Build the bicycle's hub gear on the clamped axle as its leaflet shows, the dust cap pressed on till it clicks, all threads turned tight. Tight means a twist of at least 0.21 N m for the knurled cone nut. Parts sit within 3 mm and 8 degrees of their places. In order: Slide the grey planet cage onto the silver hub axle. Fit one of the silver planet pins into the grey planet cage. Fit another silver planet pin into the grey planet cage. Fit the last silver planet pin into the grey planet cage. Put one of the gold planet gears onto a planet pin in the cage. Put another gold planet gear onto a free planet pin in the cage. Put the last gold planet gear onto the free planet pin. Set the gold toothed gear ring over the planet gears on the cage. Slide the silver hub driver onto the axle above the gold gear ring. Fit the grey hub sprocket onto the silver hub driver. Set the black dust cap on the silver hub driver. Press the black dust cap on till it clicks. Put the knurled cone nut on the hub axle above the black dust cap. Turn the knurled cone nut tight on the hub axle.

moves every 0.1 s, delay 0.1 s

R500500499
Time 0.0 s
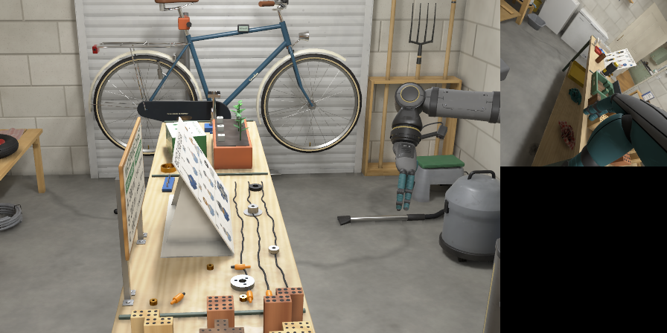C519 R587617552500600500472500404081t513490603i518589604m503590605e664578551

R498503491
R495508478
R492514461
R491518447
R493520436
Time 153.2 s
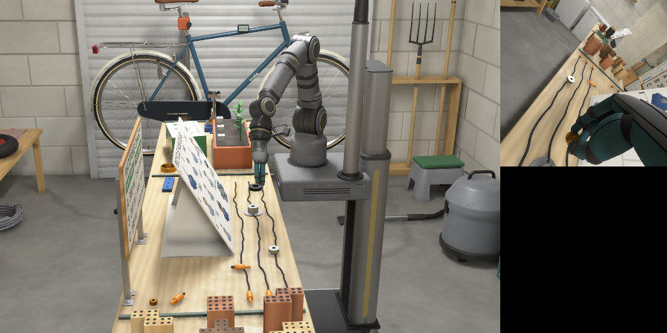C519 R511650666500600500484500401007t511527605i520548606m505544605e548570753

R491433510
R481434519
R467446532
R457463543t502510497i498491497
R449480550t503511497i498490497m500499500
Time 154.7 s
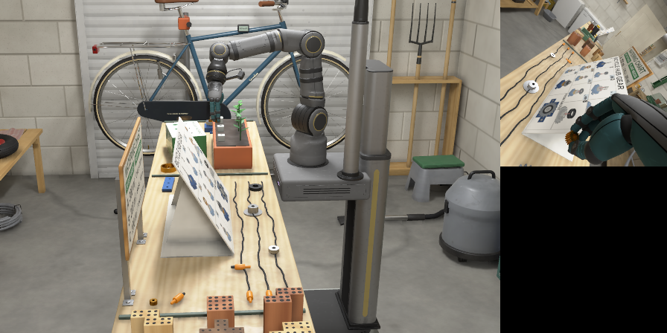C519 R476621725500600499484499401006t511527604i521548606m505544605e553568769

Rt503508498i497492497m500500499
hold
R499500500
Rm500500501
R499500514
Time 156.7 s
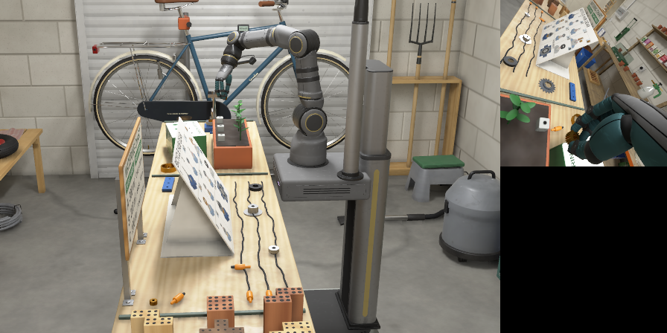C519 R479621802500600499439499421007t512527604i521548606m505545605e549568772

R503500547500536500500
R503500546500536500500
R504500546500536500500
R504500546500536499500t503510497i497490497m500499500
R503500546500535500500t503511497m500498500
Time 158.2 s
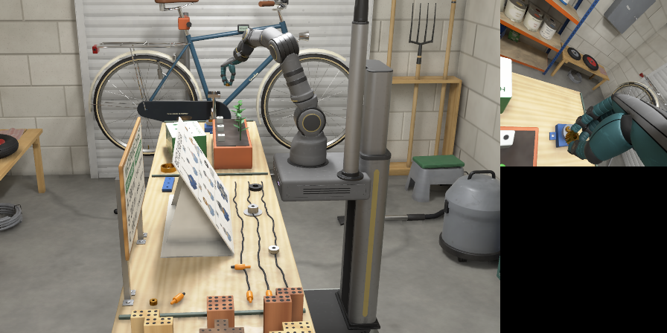C519 R481621861497600498424499565006t511527605i521548606m505543605e532573774

R495501544500535500500
R495501543501536500500
R495500543501536501500
R496503541501536501500
R496508539500536501500
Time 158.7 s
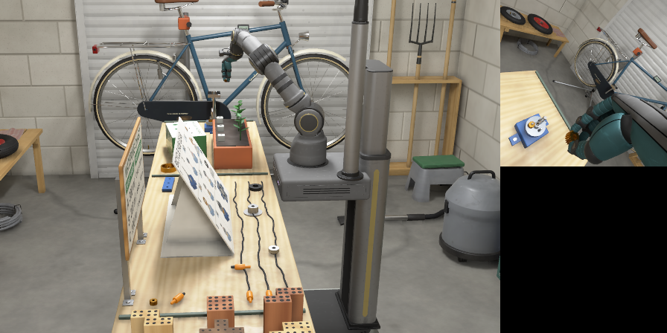C519 R479621880496600500468499595006t511527605i521548606m505543605e515584781

R496520535500532501500e477540532
R496536530500525501500e482538526
R497549522500516500500e485533515
R499556513
R500552505501503500500t504508498i498491497m500501500
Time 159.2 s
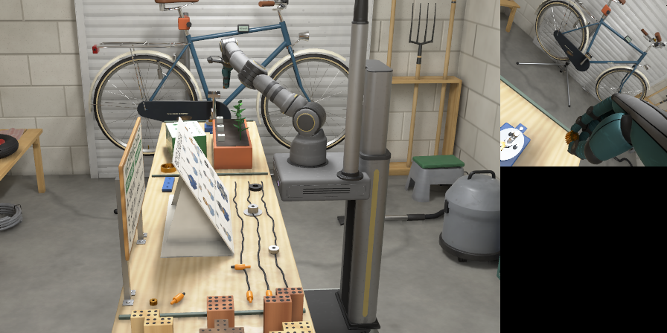C519 R477634893496600501506499600006t511527605i521548606m505543605e506600793

R500544501
R500530499
R500516499500500500500
Rt502506498i498493497m500499499
Rt502505499i498494498
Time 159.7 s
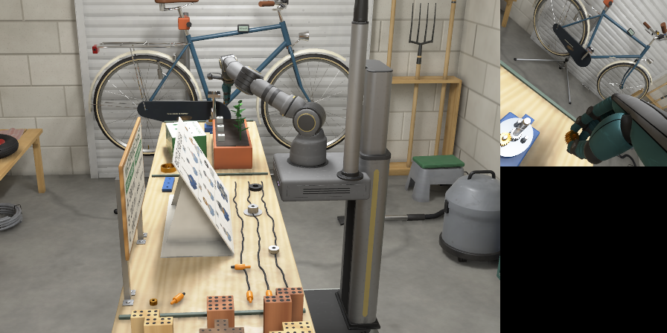C519 R478649894495600502507499600007t512527605i521548606m505544605e502605792

hold
Rt502507498i498493498
Rt502508498
Rt502509498i498492497
hold
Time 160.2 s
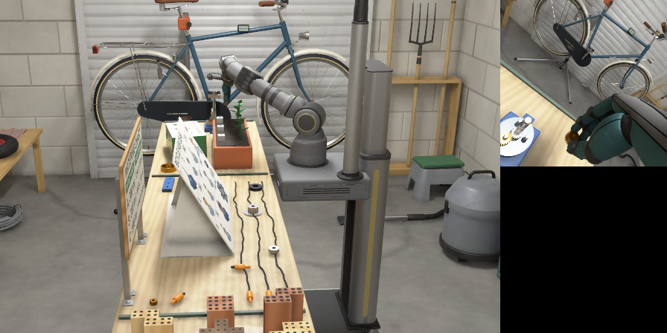C519 R477649894495600501507499600007t513527605i521549606m505544604e502605792

R499500499
hold
hold
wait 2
Re506491501
Re512482504
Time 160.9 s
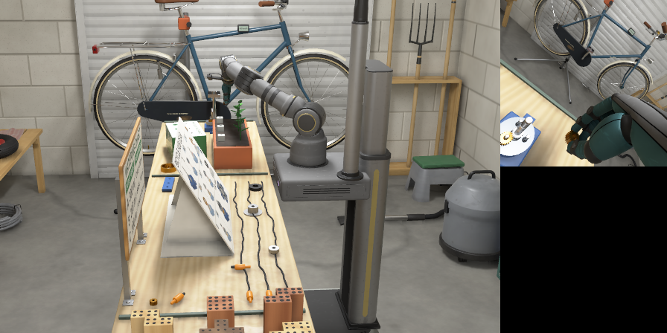C519 R477650894495600501507499600007t512527605i520548606m505544604e502605791

R501499500e518476506
Re520476508
Re521479509
Re521481510
Re522483511
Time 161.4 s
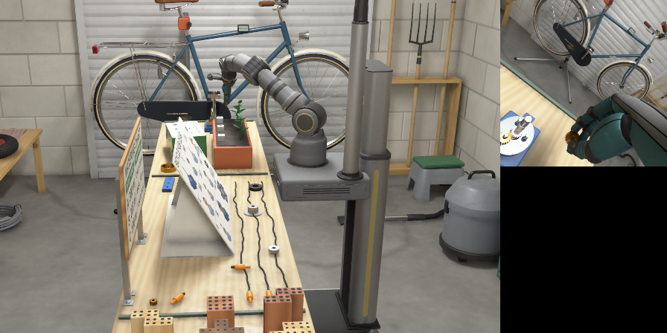C519 R478650894495600501508499600007t512527605i520548606m505544604e509596794

Re522486512
Re521488513
Re521490513
R499499499e521492514
Re519494513
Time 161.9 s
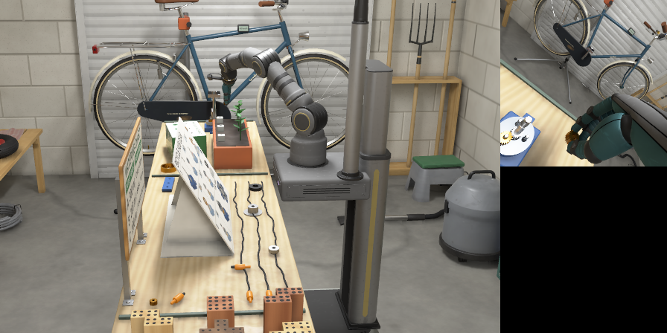C519 R478650894495600501508499600007t512527605i520548606m505544604e518590799

hold
R499499500
Rt501508497
hold
hold
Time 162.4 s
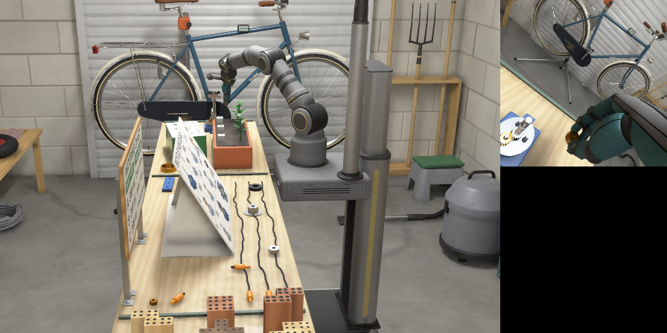C519 R477649894495600502508499600007t512527605i520548606m505544604e523589802

R499501499
R497509497499496501500
R495519496499493502500
R492525496499493502500
R490525498
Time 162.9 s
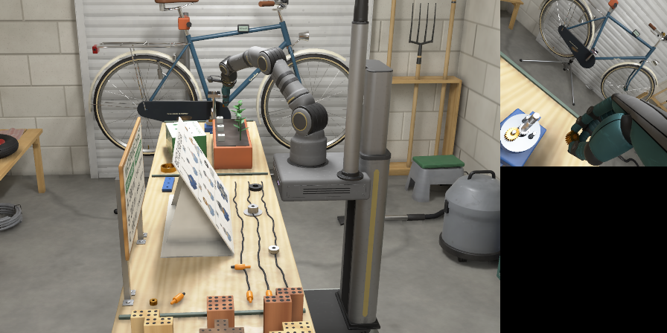C519 R476653893494600500503500600007t511527604i520548606m505544604e523589802

R488523498
R489520499
R492514499
hold
hold
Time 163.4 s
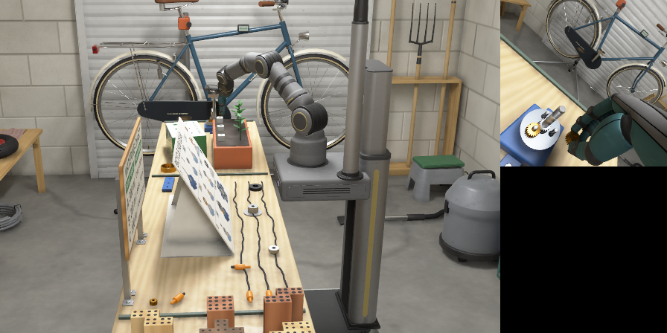C519 R472662893493600500500500600007t511527604i520548606m505544604e520592804

hold
hold
R494500500502500500500
R489501500503501500500
R487502499504501500500
R488503499503501500500
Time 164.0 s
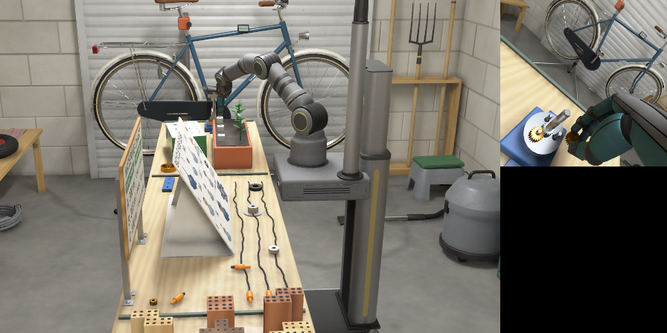C519 R470662893493600502501498600007t511527604i520548606m505544604e519594804

R492502500502501500500
R494501500
R497501500
hold
R499502499t503508498m500499499
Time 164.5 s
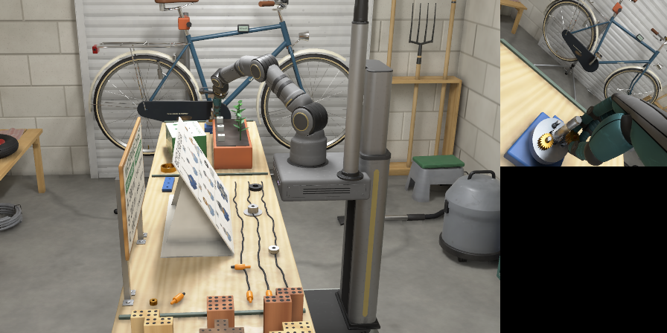C519 R467663893493600504502496600007t511527604i520548606m505544604e516596803

R500502499
R500503500
R500503500
hold
hold
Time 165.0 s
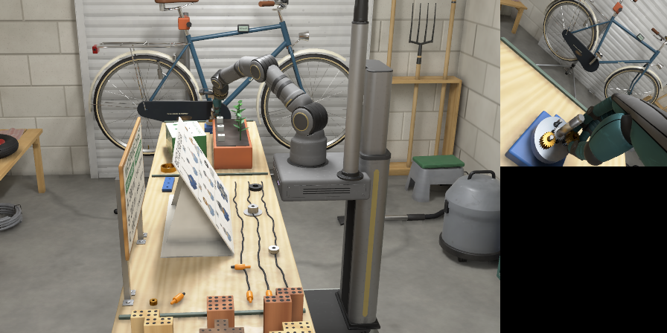C519 R467665893493600504502496600007t512527604i520548606m505543604e516596803

hold
R500503500
R500506500
R500508500
R499507500
hold
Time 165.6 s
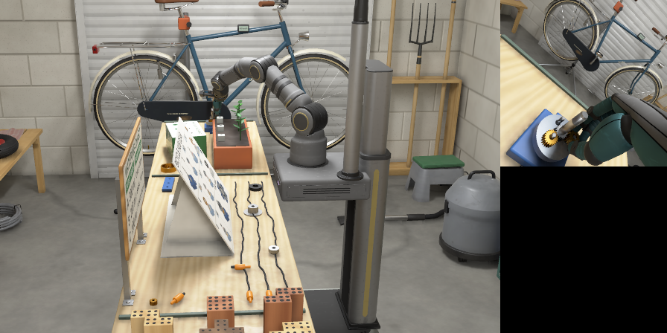C519 R467666893493600504502496600007t512527604i520548606m505543604e515597803

hold
R500500499
hold
hold
hold
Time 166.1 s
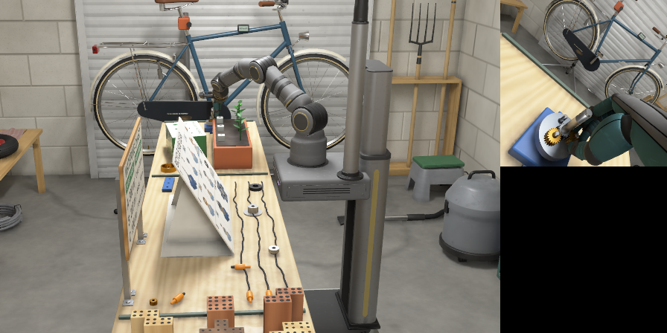C519 R467668893493600504502496600007t512527604i520548606m505543604e515597803

Rt502506499i499494498m500500501
Rt501502499i500498499m500500501
Rt500499500i500501500m500501500
Rt500499500i500501500m500501499
Rt500498500i499502500m500502499
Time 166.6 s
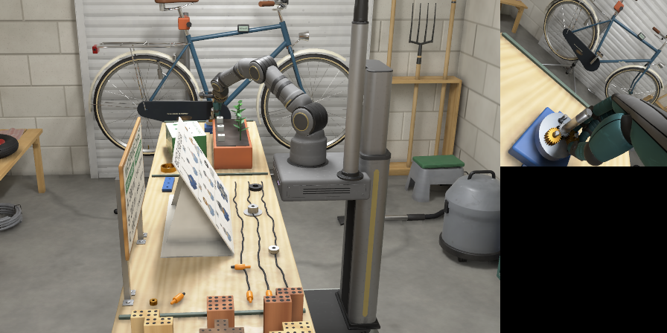C519 R467668893493600504502496600008t512526604i521549606m505544604e515597803

Rt500498500i499502500m500503500
Rt500495500i499507500m500508501
Rt501493500i500509499m500512501
Rt501496500i500507499m500511501
Rt501499500
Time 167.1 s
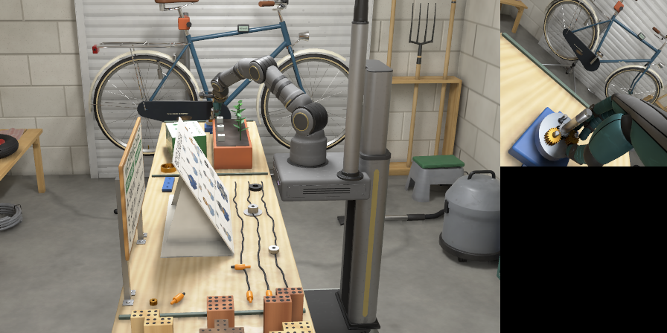C519 R467668893493600504502496600020t512521604i520555606m505551604e515597803

Ri500501500
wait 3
R500499500
R500493500
R501487500
R505481500
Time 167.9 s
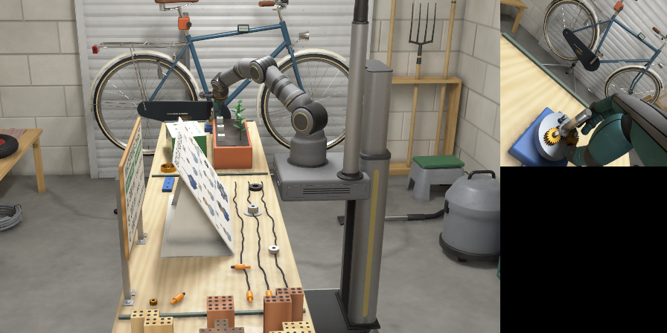C519 R467667893493600504502496600026t513520604i520559605m505558605e515597803

R511478499
R514476490500498499500
R513474477500495499500
R507474458500490499500
R501475442500487499500
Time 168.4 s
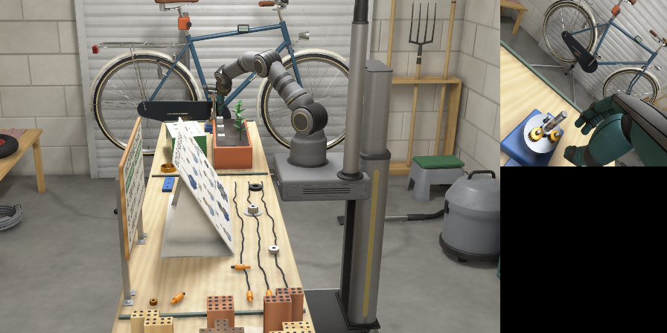C519 R471658890494600504500496600026t513520604i520559605m505558605e520590800

R498476432499485499500
R495476429499484498500
R494476428499483498500
R492476428499483498500
R491475428499483498500
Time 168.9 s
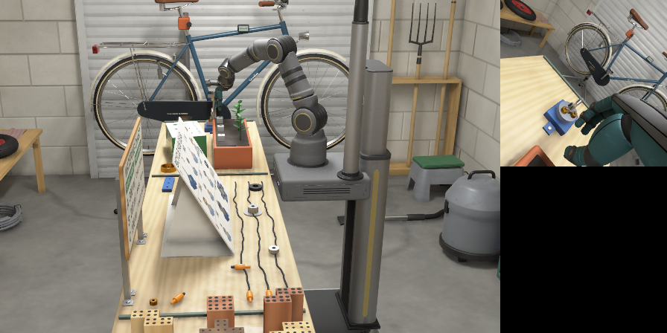C519 R471647863494600503478495597026t513520604i520559605m505558605e532574783

R488475429498483498500
R486475430499483498500
R484475430499483498500
R482475430499483498500
R483475430499483498500
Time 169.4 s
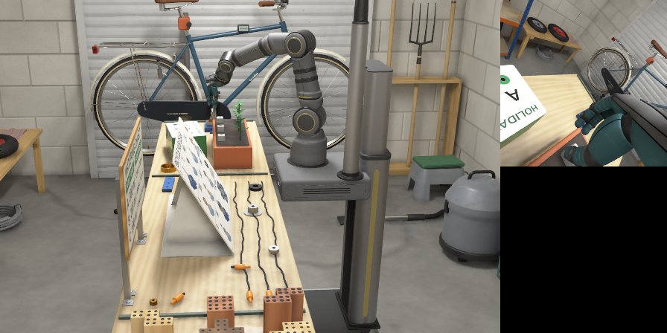C519 R466637832496600501454497589026t513520604i520559605m505558605e547568772

R487476429499483498500
R493476429499484498500
R501477429500485498500
R507478430500486499500e527501489
R510481436500487499500
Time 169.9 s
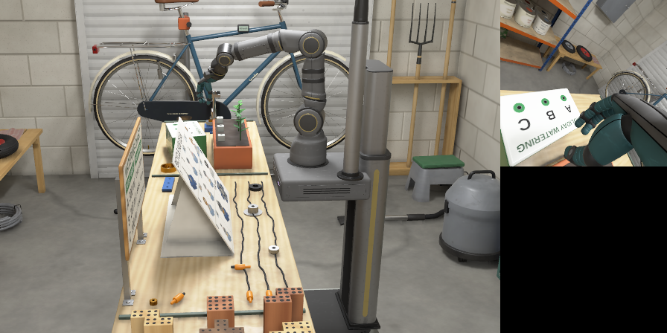C519 R461626802498600500434499575026t513520604i520559605m505558605e557568767

R511483443499489499500
R509487455499491498500
R507490466499493499500
R504494480
R502497491
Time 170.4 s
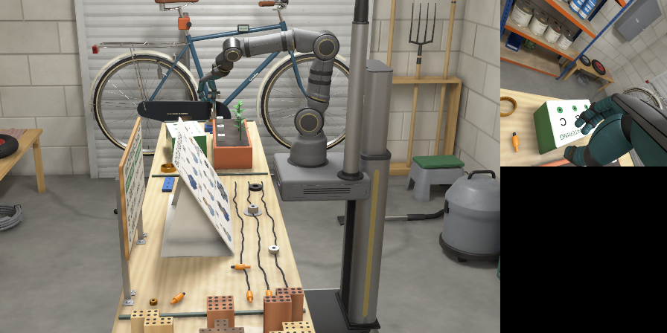C519 R466619778500600500423499564026t513520604i520559605m505558605e566569764

hold
hold
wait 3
R499501501
R498501501
hold
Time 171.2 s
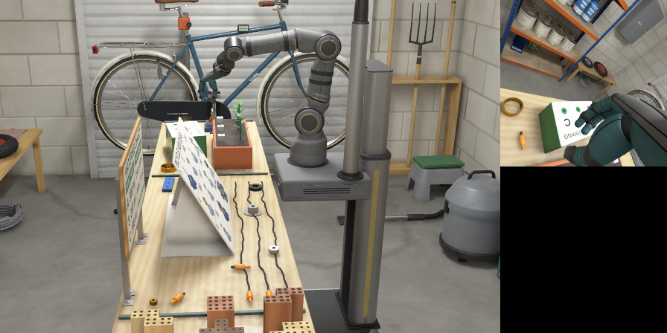C519 R466619776500600500422500563026t513520604i520559605m505558605e567569764

hold
R499500501
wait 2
B499503500
B497512500
B494526500
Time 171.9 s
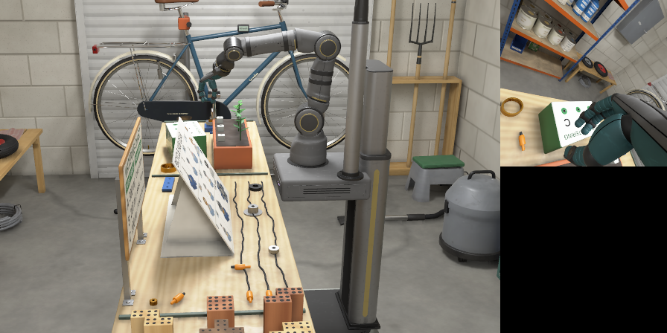C519 R466619776500600500422500563026t513520604i520559605m505558605e567569764

B490539500
B487550500
B486556500
B485560500
B485561500
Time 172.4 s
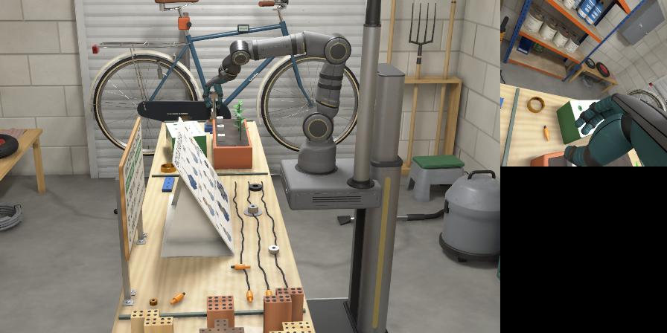C519 R473619755500600500422500563026t513520604i520559605m505558605e574569743

B486558499
B487551499
B489541500
B493530500
B496517500
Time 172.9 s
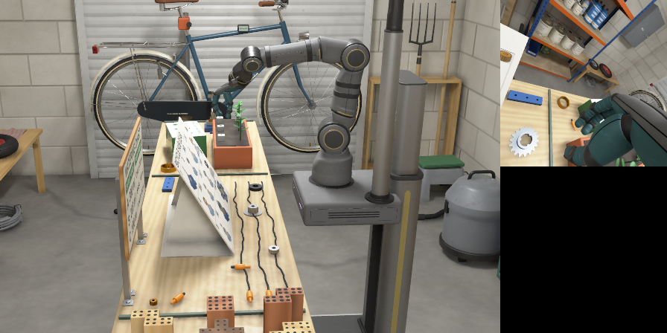C519 R482619727500600500422500563026t513520604i520559605m505558605e583569715

B500508500
B503512500
B507524500
B511539500
B514550501
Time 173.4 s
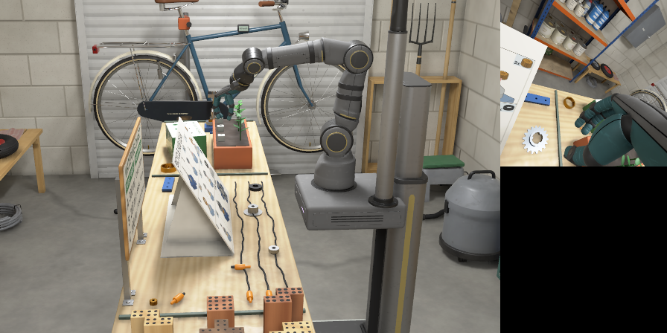C519 R482619719500600499422500563026t513520604i520559605m505558605e583569706

B516557501
B517560501
B517560500
B516557500
B514551500
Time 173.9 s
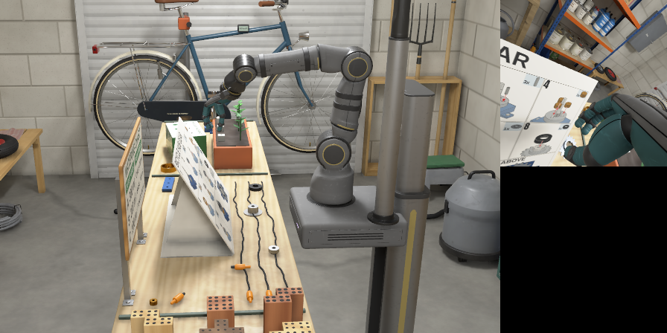C519 R476619688500600500422500563026t513520604i520559605m505558605e576569676

B511542501
B508530501
B504517500
hold
hold
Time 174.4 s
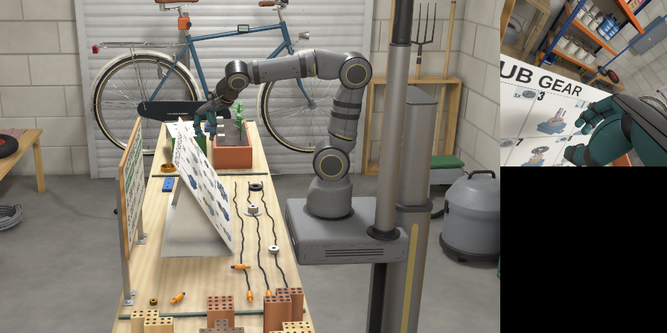C519 R472619667500600500422500562026t513520604i520559605m505558605e572569656

hold
hold
hold
hold
hold
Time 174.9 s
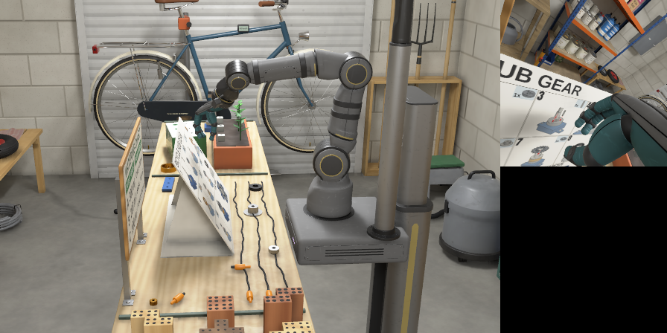C519 R472619668500600500422500563026t513520604i520559605m505558605e572569656

R499504488
R499509473
R500514456
R501518446
R503521438
R506523433
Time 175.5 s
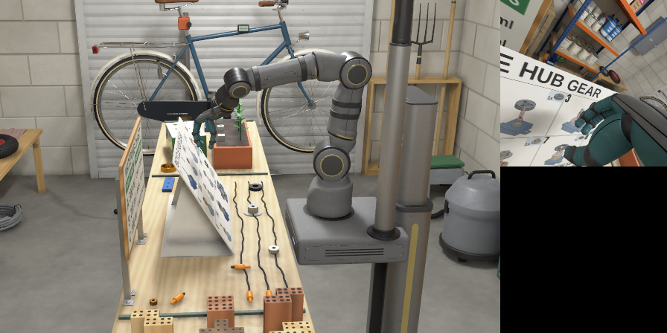C519 R472623655500600500422500563026t513520604i520559605m505558605e571568656

R511523431
R515523431
R518523432
R520524433499498500500
R519524432499490500500
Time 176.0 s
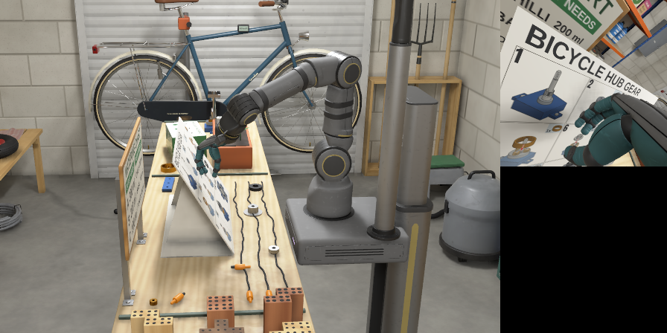C519 R477633626500600500422499563026t513520604i520559605m505558605e563568654

R518524432499481500500
R516523431500473500500
R514523431500469500500
R513523430499467499500
R512524431499466499500
